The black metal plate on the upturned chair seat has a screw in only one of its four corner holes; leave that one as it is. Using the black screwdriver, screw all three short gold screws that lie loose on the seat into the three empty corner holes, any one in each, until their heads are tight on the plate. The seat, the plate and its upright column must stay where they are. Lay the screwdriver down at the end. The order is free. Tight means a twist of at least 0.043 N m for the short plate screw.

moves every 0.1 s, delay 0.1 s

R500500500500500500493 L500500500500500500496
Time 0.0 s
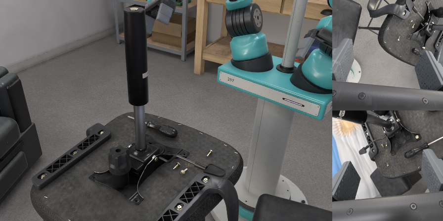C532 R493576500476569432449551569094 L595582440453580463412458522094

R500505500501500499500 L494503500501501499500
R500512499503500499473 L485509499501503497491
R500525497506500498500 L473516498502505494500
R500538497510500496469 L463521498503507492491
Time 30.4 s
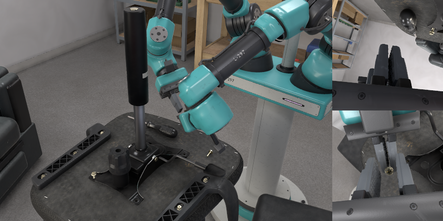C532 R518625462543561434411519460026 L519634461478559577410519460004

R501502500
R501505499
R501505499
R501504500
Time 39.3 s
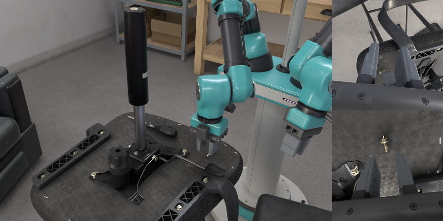C532 R533653449500600500583500444026 L580629416474595484424470442027

R500506500500501500500
R501516500500501500493
R501519501500501500495
R500514501
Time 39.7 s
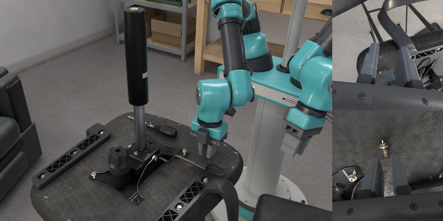C532 R534657449500600500583500444014 L580629416474595484424470442027

R499508500
R500506499
hold
R500501500
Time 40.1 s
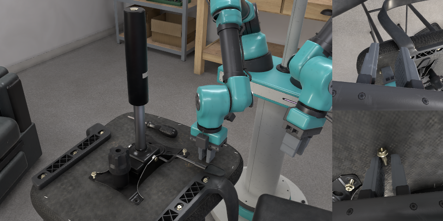C532 R534661449500600500582500443014 L580629416474595484424470442027

hold
hold
R500500500500500500486
hold
hold
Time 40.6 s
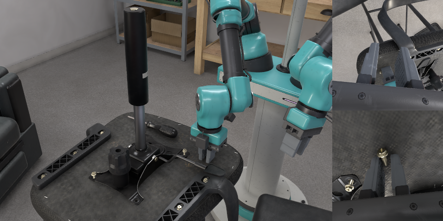C532 R534661449500600500582500443009 L580629416474595484424470442027

hold
hold
hold
R500489500 L498499503505492502500
R500477500501502499500 L496498507510483504500
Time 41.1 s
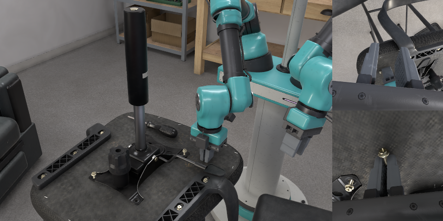C532 R534661449500600500582500443004 L580629416474595484424470442027

R502466501505510495500 L493496511515474506500
R505461503509520490500 L492495514520466507500
R507458504512526487500 L490494516523464508500
R509459505514529485500 L490494516524465508500
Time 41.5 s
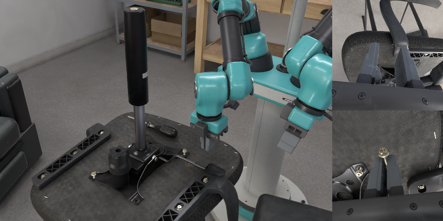C532 R534648449507600506572499431004 L578627421469595494454480413027

R510458505515531484500 L489494516525465508500
R510459504515531485500 L489494515526466508500
R508467503512524488500 L490494515526468507500
R506477502508518491500 L491493515528469507500
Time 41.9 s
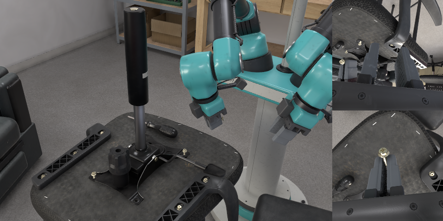C532 R538630451534593517536504407004 L573625428456589509505513401027

R503489502505510495500 L491493514528471507500
R501496501502503498500 L490493513529471507500
L490493513530472507500
L491493512531473507500
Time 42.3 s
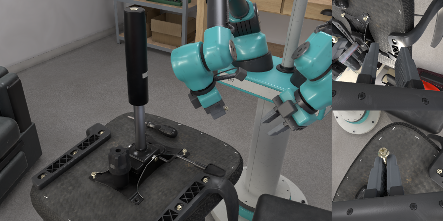C532 R540623452544588518521509403004 L568622434440577521543553427027

L491493512532474507500
L491493512532475507500
L491493512533476507500
L492492512534476507500
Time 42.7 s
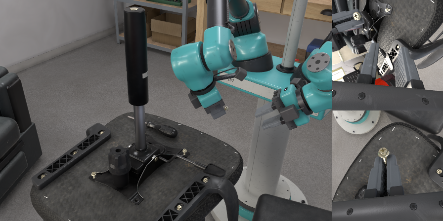C532 R540623452544588518521509403004 L564619439423558525554581479027

L492492511534477507500
L492493511535478507500
L491494511535479507500
L491493510536479507500
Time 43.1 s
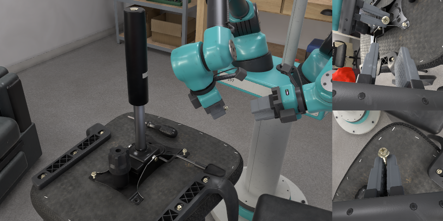C532 R540623452544588518521509403004 L560615444409537520542581540027

L491494510536480507500
L491495510536480507500
L490496509536480507500
L489496508536480507500
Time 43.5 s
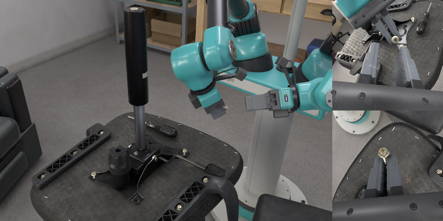C532 R540623452544588518521509403004 L556613449402519506515549586027

L487499507536479507500
L486502506533480506500
L484507503521488504500
L483511501
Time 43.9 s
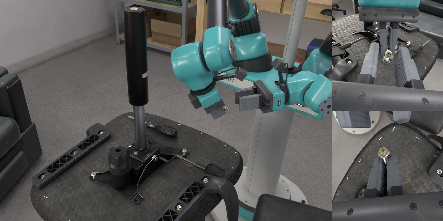C532 R540623452544588518521509403004 L550612452402511483483498599027

L488508500501499500500
hold
L500500500
hold
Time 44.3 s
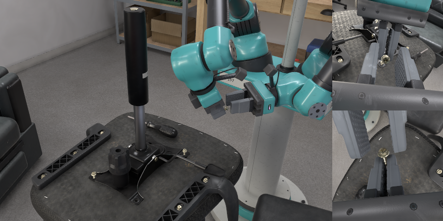C532 R540623452544588518521509403004 L545615452403512480479491597027

L500500500500500500491
L497502499
L495503498
hold
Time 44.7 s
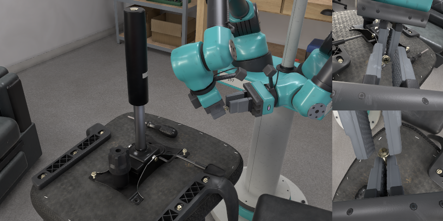C532 R540623452544588518521509403004 L544616452403512480479491597018

hold
L500500500
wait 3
L500500500500500500493
hold
L500500500500500500495
